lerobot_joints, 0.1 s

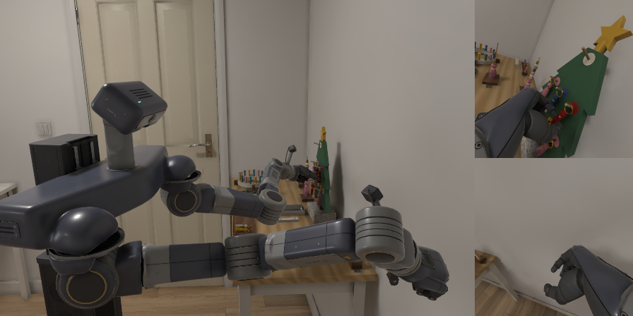R joints -26 88 58 59 -21 -99 -15, 652 -45 264, -14 55 -82, 97 25 1, 14, tips 15 26 124, 15 67 126, 7 43 75, -10 41 66, -22 39 59. L joints 39 75 70 57 -12 -49 15, 459 822 200, 89 18 -42, 20 -98 0, 3, tips 15 -34 124, 16 -60 125, 7 -45 63, -10 -43 56, -22 -42 51. Torso joints 491. Base. Camera 495 -721 664, -24 94 -24, 97 24 -2
{"right_j1.pos": -26.2, "right_j2.pos": 87.9, "right_j3.pos": 57.9, "right_j4.pos": 58.7, "right_j5.pos": -21.0, "right_j6.pos": -98.5, "right_j7.pos": -14.8, "right_grip.pos": 15, "right_thumb_x.pos": 15.4, "right_thumb_y.pos": 26.0, "right_thumb_z.pos": 124.5, "right_index_x.pos": 15.3, "right_index_y.pos": 67.5, "right_index_z.pos": 125.6, "right_middle_x.pos": 6.7, "right_middle_y.pos": 43.5, "right_middle_z.pos": 74.6, "right_ring_x.pos": -9.8, "right_ring_y.pos": 40.7, "right_ring_z.pos": 65.8, "right_little_x.pos": -21.5, "right_little_y.pos": 39.4, "right_little_z.pos": 59.5, "left_j1.pos": 38.7, "left_j2.pos": 75.3, "left_j3.pos": 70.4, "left_j4.pos": 57.5, "left_j5.pos": -12.1, "left_j6.pos": -48.8, "left_j7.pos": 15.1, "left_grip.pos": 4, "left_thumb_x.pos": 15.2, "left_thumb_y.pos": -34.0, "left_thumb_z.pos": 124.1, "left_index_x.pos": 16.2, "left_index_y.pos": -60.1, "left_index_z.pos": 125.4, "left_middle_x.pos": 6.8, "left_middle_y.pos": -44.8, "left_middle_z.pos": 62.8, "left_ring_x.pos": -10.3, "left_ring_y.pos": -43.0, "left_ring_z.pos": 55.7, "left_little_x.pos": -22.0, "left_little_y.pos": -42.1, "left_little_z.pos": 50.9, "t1.pos": 490.8, "forward.pos": 0.0, "left.pos": 0.0, "turn_left.pos": 0.0}

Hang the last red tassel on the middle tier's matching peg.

{"right_j1.pos": -26.2, "right_j2.pos": 87.9, "right_j3.pos": 57.9, "right_j4.pos": 58.7, "right_j5.pos": -21.0, "right_j6.pos": -98.5, "right_j7.pos": -14.8, "right_grip.pos": 15, "right_thumb_x.pos": 15.4, "right_thumb_y.pos": 25.6, "right_thumb_z.pos": 124.5, "right_index_x.pos": 14.7, "right_index_y.pos": 67.9, "right_index_z.pos": 125.5, "right_middle_x.pos": 6.6, "right_middle_y.pos": 43.6, "right_middle_z.pos": 74.8, "right_ring_x.pos": -9.8, "right_ring_y.pos": 40.7, "right_ring_z.pos": 65.9, "right_little_x.pos": -21.3, "right_little_y.pos": 39.4, "right_little_z.pos": 59.5, "left_j1.pos": 38.7, "left_j2.pos": 75.3, "left_j3.pos": 70.4, "left_j4.pos": 57.5, "left_j5.pos": -12.1, "left_j6.pos": -48.8, "left_j7.pos": 15.1, "left_grip.pos": 0, "left_thumb_x.pos": 15.7, "left_thumb_y.pos": -36.0, "left_thumb_z.pos": 123.6, "left_index_x.pos": 16.2, "left_index_y.pos": -57.1, "left_index_z.pos": 124.9, "left_middle_x.pos": 6.8, "left_middle_y.pos": -44.9, "left_middle_z.pos": 62.8, "left_ring_x.pos": -10.5, "left_ring_y.pos": -43.3, "left_ring_z.pos": 55.5, "left_little_x.pos": -21.3, "left_little_y.pos": -41.3, "left_little_z.pos": 51.4, "t1.pos": 490.8, "forward.pos": 0.0, "left.pos": 0.0, "turn_left.pos": 0.0}
